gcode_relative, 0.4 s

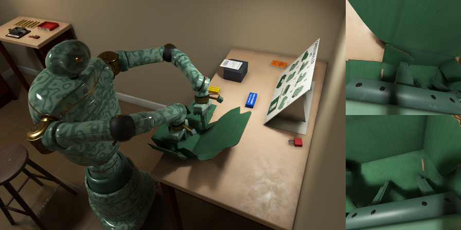R 474 66 15, 0 0 -100, -14 -99 0, 65. L 562 179 46, 13 -34 -93, -18 -93 31, 0. Base. Camera 810 -661 983, -31 65 -69, 94 33 -12

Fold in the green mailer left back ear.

T1 G91 G1 X0.0 Y0.0 Z0.0 A0.0 B0.0 C0.0 S65.1
T2 G91 G1 X-8.2 Y63.7 Z28.2 A2.2 B3.3 C-0.5 S0.4
